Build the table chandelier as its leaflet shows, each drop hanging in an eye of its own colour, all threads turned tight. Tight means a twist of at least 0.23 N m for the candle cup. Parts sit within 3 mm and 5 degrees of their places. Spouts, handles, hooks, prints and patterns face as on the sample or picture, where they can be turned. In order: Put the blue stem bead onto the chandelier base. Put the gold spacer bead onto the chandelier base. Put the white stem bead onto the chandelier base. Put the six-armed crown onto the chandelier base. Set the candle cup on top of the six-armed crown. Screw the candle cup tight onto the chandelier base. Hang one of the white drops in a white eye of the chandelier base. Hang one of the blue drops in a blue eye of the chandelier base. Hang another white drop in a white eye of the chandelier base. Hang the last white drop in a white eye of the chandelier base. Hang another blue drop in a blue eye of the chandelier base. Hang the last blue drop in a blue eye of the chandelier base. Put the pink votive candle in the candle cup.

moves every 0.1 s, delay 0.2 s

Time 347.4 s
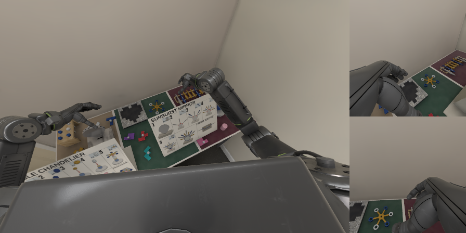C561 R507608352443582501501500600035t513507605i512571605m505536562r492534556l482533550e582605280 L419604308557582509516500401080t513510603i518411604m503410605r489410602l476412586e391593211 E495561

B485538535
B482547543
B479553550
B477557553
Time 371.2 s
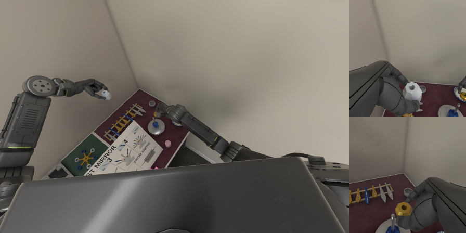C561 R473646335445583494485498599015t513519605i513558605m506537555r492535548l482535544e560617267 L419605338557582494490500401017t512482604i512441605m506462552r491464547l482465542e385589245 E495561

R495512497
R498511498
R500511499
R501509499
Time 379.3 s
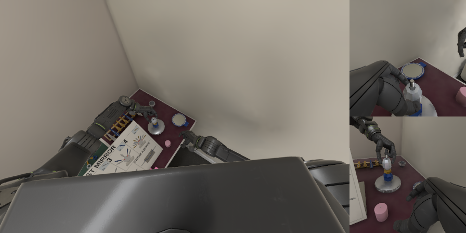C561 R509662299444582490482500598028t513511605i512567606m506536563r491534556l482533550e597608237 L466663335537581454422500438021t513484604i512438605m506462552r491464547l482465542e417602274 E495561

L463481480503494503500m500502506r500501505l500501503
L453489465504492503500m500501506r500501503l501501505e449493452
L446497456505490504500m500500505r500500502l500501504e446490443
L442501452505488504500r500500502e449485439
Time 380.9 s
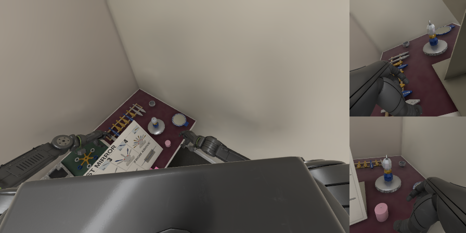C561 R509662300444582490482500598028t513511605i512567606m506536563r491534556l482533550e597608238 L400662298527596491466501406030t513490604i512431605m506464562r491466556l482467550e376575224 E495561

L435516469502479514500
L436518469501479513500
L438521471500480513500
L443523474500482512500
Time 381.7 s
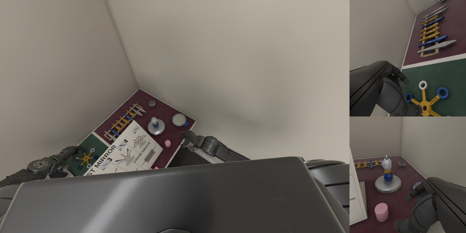C561 R509662300444582490482500598028t513511605i512567606m506536563r491534556l482533550e597608238 L363672282503600501505500400030t513490604i512431605m506464562r491466556l482467550e378574212 E495561

L499504498
hold
hold
hold
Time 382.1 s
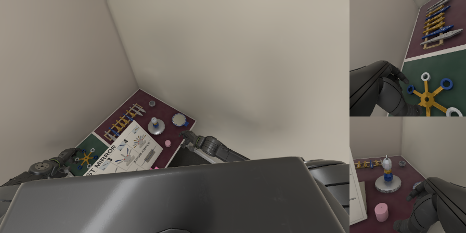C561 R509662300444582490482500598028t513511605i512567606m506536563r491534556l482533550e597608238 L359677280500600501511501401030t513490604i512431605m506464562r491466556l482467550e380578212 E495561

hold
Lt500502501i500497501
Lt500508501i500490501
Lt500515500i500484499
Lt500517499i500484498
Lt500513498
hold
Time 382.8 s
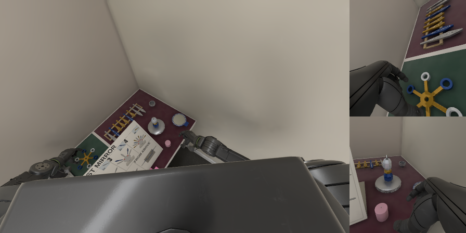C561 R509662300444582490482500598028t513511605i512567606m506536563r491534556l482533550e597608238 L359677280500600500511500401042t513498605i512422606m506464562r491466556l482467550e380578212 E495561

hold
hold
L501505499t500498501i501502501
L501512499t500492501i500507501
L502520499500499500500t500490497i500511496e509520505
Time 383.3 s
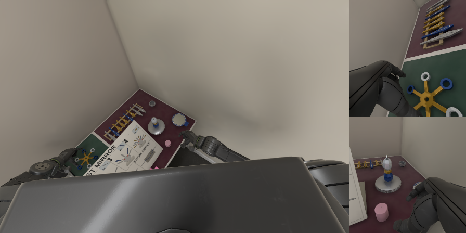C561 R509662300444582490482500598028t513511605i512567606m506536563r491534556l482533550e597608238 L359677280500600500511500401060t513510603i512411604m506464562r491466556l482467550e380578212 E495561

L502524499t500488494i500512492e512524506
L502525499i500512487e513525507
L502523499t501497495i500507491e515526506
L501521499i500503494e515524506
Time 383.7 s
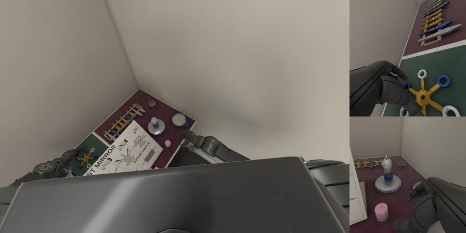C561 R509662300444582490482500598028t513511605i512567606m506536563r491534556l482533550e597608238 L359681280500600501511500401048t512503603i512422603m506464562r491466556l482467550e383584213 E495561

L501520499499500501500t498505491i500502498e515522507
L501518499t498500488i500501499e514520508
L502516499t499498493e512517508
L502511499t500496494e509512505
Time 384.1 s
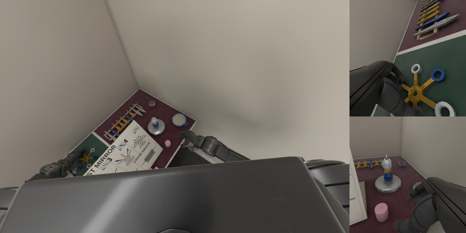C561 R509662300444582490482500598028t513511605i512567606m506536563r491534556l482533550e597608238 L359689280500600500511500401034t513494600i513431592m506464562r491466556l482467550e387591215 E495561

Lt501497498i500501500e505507503
Lt500497500i500504499r500500499
Lt501494501i501507499m500500498r500500497l500500498
Lt500499500i500499500m500500501r501500500l500501500
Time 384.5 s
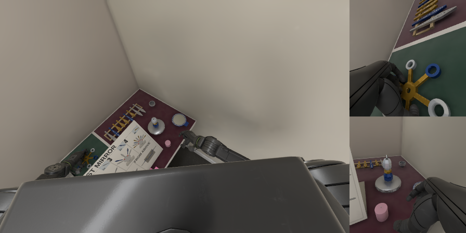C561 R509662300444582490482500598028t513511605i512567606m506536563r491534556l482533550e597608238 L360693280500600499511500401031t513491591i513432591m506464562r491466556l482467550e391596216 E495561

Lt500498499m500500501r500500501
Li500502501l500500501
L500500501t501497499
Lt501494499
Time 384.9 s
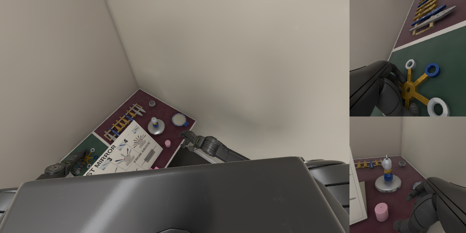C561 R509662300444582490482500598028t513511605i512567606m506536563r491534556l482533550e597608238 L359693280500600499511499401028t513490592i513435591m506464562r492466554l482467549e390596217 E495561

Li501505500
Li501505500
Lt500498500i500505500
Lt500498500i500505500
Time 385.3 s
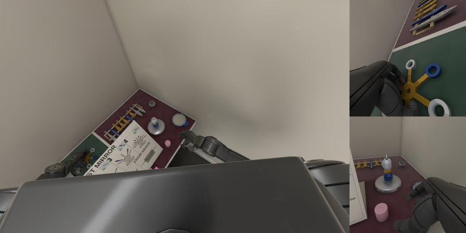C561 R509662300444582490482500598028t513511605i512567606m506536563r491534556l482533550e597608238 L359694280500600500511500401021t513485590i514438592m506464563r491466556l482467550e391596217 E495561

Lt500498500i500505500
Lt500501500i500502500
Lt500497499i500503498m500500499r500500499l500500499
Lt500495498i501506497m500500497r500500497l501500498
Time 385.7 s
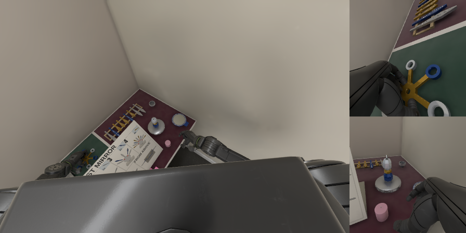C561 R509662300444582490482500598028t513511605i512567606m506536563r491534556l482533550e597608238 L359693280500600500511500401017t513483591i514443592m506464563r491466556l482467550e391596217 E495561

Lt500494498
L502499500t500494499i501508498m500500497l501500498
L509498499t500497499i501506498m500500497r500500498l500500498
L518495499500501500500t500499500i501505499r500500498l500500498
L530486504500506500500t500499499m500500497r500500498l500500498
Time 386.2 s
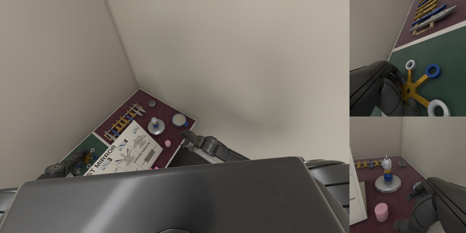C561 R509662300444582490482500598028t513511605i512567606m506536563r491534556l482533550e597608238 L360694280500600500511500401015t514481590i514443592m506464560r491466553l483467548e391596217 E495561

L539476510501512500500r500499498
L545466518501519500500t500498499i501506498l500499499
L547461523501523499500t500497499m500499499r500499498l500499499e468456515
L546459526500526499500t500496499i501507497m500499498l500499499e470457522
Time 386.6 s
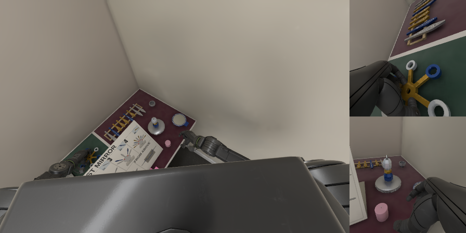C561 R509662300444582490482500598028t513511605i512567606m506536563r491534556l482533550e597608238 L368689282499600500505500400015t514481591i514443592m506463556r492466550l482467546e387591214 E495561

L544459527500526499500r500499498l500499498
L541460528500527499500t499495498i501508496m500500498
L540462528500527499500i501509496r500499498
L539463528500527500500
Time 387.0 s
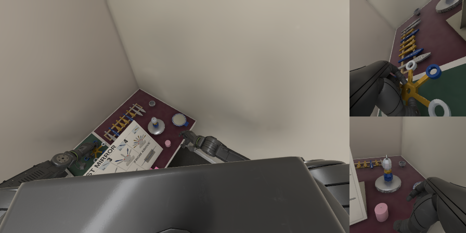C561 R509662300444582490482500598028t513511605i512567606m506536563r491534556l482533550e597608238 L382677290499600501478501402016t514481591i514443592m506462554r492465548l482466544e378577219 E495561

L539465528501527500500t500495498
L538466529501527500500
L538468529501527500500
L538469530500527500500
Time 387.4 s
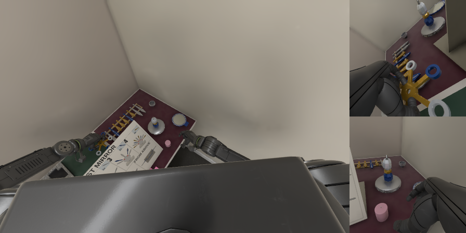C561 R509662300444582490482500598028t513511605i512567606m506536563r491534556l482533550e597608238 L394666298500600501452501412015t514481591i514443592m506463553r492464547l482465543e374571226 E495561

L539470530500527500500
L540471530500527500500
L540472531500527500500
L541474531500526500500
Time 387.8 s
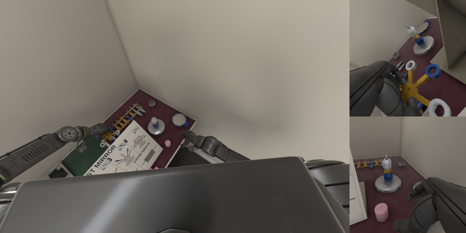C561 R509662300444582490482500598028t513511605i512567606m506536563r491534556l482533550e597608238 L405657308500600501429501430015t514481591i514443592m506463553r492464547l482465543e375573231 E495561

L543475532500526500500
L545477532501526500500
L546479533500526500500
L548482533500527500500
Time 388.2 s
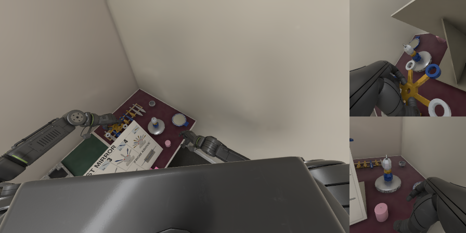C561 R509662300444582490482500598028t513511605i512567606m506536563r491534556l482533550e597608238 L416650316501600501414501450015t514481591i514443592m506463553r492464547l482465543e379580239 E495561

L551484534500527500500
L555487534500527500500e535514558
L558490534501526500500e536504562
L562496533501526501500e538495565
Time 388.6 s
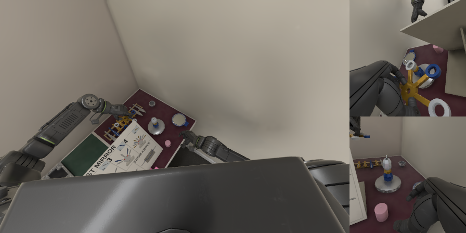C561 R509662299444582490482500598028t513511605i512567606m506536563r491534556l482533550e597608237 L431645326501600501403501476015t514481591i514443592m506463553r492464547l482465543e387588254 E495561

L565502531501525501500e542490565
L565508525501524501500e545489560
L562513519501522501500e548492551
L552514511501517501500e542496537
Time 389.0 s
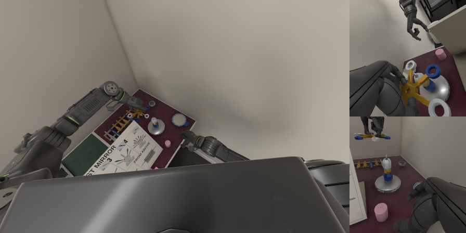C561 R509662299444582490482500598028t513511605i512567606m506536563r491534556l482533550e597608237 L452644338501600500400501507015t514481591i514443592m506463553r492464547l482465543e398589273 E495561

L539512504501512501500
L524508500501507500500
hold
Lt499495498m500499499
